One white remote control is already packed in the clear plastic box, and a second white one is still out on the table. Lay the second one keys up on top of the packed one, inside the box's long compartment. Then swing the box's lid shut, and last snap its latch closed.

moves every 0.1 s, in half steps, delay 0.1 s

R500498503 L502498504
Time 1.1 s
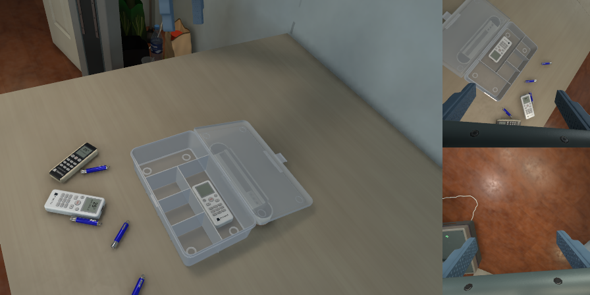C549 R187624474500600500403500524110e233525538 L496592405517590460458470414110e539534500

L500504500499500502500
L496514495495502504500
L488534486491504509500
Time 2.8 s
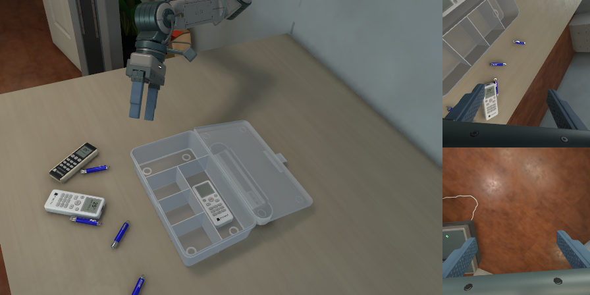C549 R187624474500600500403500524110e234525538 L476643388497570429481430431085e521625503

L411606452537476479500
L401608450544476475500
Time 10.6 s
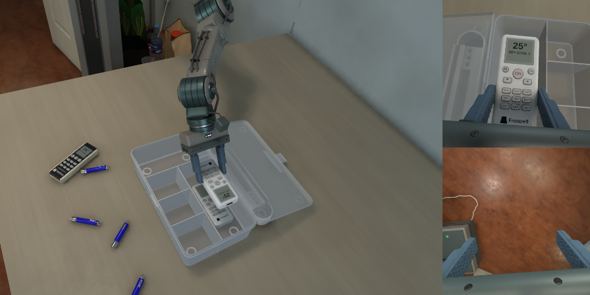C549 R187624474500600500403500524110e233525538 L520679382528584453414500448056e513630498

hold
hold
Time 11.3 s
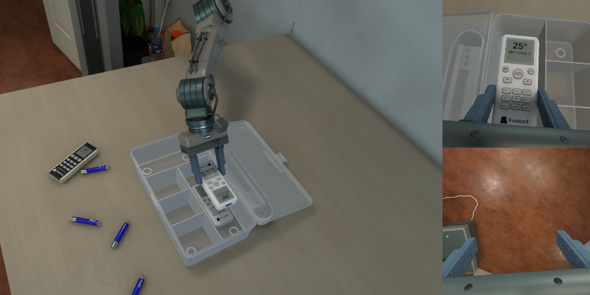C549 R187624474500600500403500524110e233525538 L520680381528584453414500448056e512631497

L497544500
L499550502
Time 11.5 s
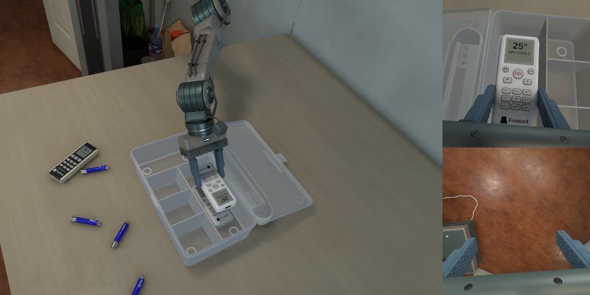C549 R187624474500600500403500524110e233525538 L519683381528584453414500448056e511632497

L500550503
L499548502
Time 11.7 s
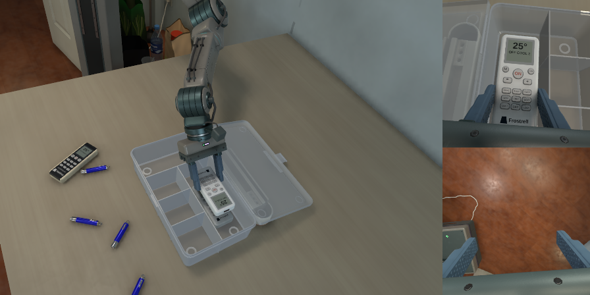C549 R187624474500600500403500524110e233525538 L519686381528584453414500448056e509634497

L500540503
L500530503
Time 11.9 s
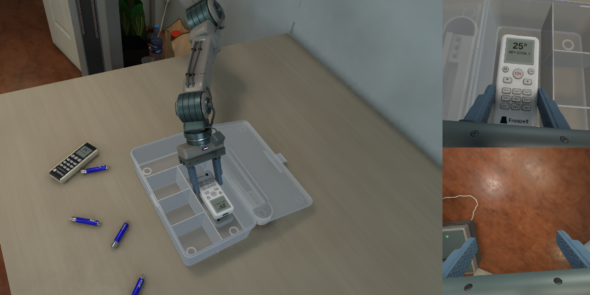C549 R187624474500600500403500524110e233525538 L519691381528584453414500448056e507635497

L500520503
L502510501500500500510
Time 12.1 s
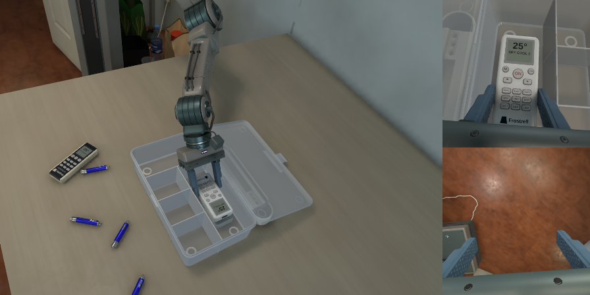C549 R187624474500600500403500524110e233525538 L519694381528584453414500448056e506636497

L502504501500500500504
hold
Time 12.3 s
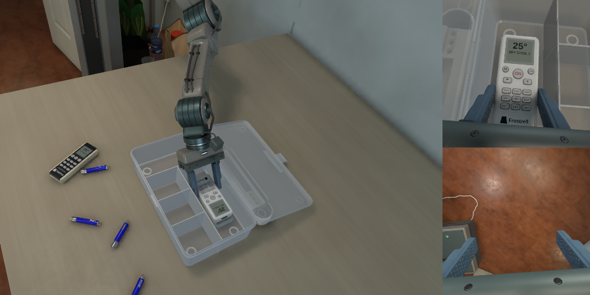C549 R187624474500600500403500524110e233525538 L519695381528584453414500448056e505637497

hold
hold
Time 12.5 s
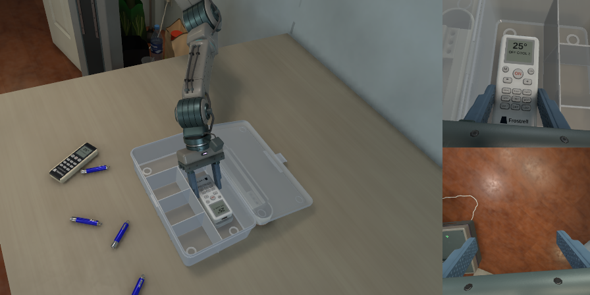C549 R187624474500600500403500524110e233525538 L519695381528584453414500448060e505637497

hold
hold
